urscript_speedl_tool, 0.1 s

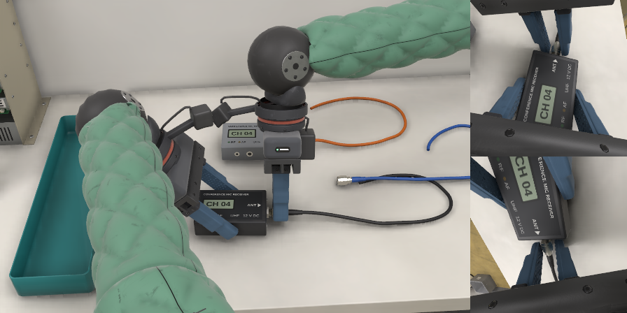R 44 576 561, -1 93 -36, 3 36 93, 19. L -29 579 561, 67 74 -2, -4 0 -100, 65. Camera 598, -2 65 76, 100 3 0

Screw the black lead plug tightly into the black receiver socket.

speedl(in_tool([0.004, -0.021, -0.002, -1.79, 0.03, 0.00]), a=5) # right
rq_move(211) # right
speedl(in_tool([0.000, 0.000, 0.000, 0.00, 0.00, 0.00]), a=5) # left
rq_move(125) # left
